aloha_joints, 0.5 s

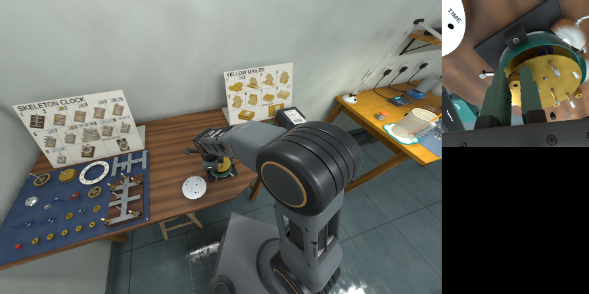R joints -53 20 114 -9 46 137, 323 316 76, 10 -6 -99, 97 23 8, 14. Torso joints 472. Base. Head 17 52. Camera 11 189 643, 59 18 -79, 29 -96 0
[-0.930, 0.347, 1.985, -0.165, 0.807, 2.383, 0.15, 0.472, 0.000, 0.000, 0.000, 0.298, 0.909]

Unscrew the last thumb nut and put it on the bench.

[-0.927, 0.349, 1.982, -0.162, 0.811, 1.155, 0.00, 0.472, 0.000, 0.000, 0.000, 0.297, 0.909]
